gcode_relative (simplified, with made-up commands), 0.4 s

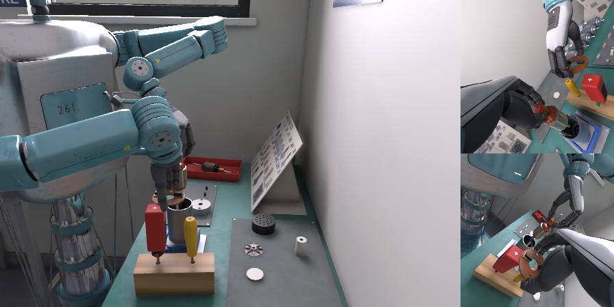R 442 -76 266, -1 1 -100, -39 92 1, 65, tips 14 7 124, 24 87 125, 7 88 125. L 370 62 298, 6 0 -100, -100 -2 -6, 13, tips 15 -32 124, 24 -61 126, 6 -59 125. Base. Camera 832 -574 619, -40 83 -38, 90 44 1

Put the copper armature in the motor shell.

T1 G91 G1 X0.0 Y0.0 Z0.0 A0.0 B0.0 C0.0 S50.3
T2 G91 G1 X0.2 Y0.1 Z-49.1 A0.0 B0.0 C0.0 S0.2
